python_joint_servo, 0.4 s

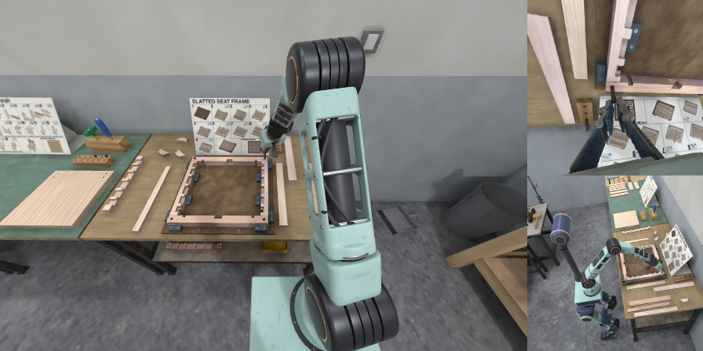R joints -12 39 -5 98 37 16 -47, 670 127 113, 47 19 -86, -38 93 -1, 9. Torso joints 355. Base. Head 0 49. Camera -2 135 688, 66 0 -75, 0 -100 0
arm.servo_j([-0.217, 0.679, -0.095, 1.719, 0.652, 0.281, -0.817])
arm.gripper.move(0.009)
torso.move(0.355)
base.move(0.000, 0.000, 0.000)
head.move(-0.001, 0.851)

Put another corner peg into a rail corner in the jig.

arm.servo_j([-0.211, 0.701, -0.085, 1.705, 0.655, 0.272, -0.822])
arm.gripper.move(0.000)
head.move(-0.001, 0.849)
